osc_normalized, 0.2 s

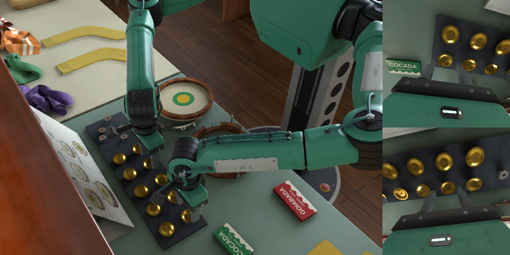R 671 26 53, 0 1 -100, -1 -100 -1, 54. L 679 233 51, 0 -1 -100, -1 -100 1, 54. Base. Camera 968 675 877, -40 -58 -71, -82 58 -1

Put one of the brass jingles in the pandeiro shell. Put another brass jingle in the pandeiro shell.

[0.001, -0.019, -0.041, 0.000, 0.000, 0.000, 0.01, 0.003, 0.016, -0.036, -0.012, -0.009, -0.014, 0.02, 0.000, 0.000, 0.000]
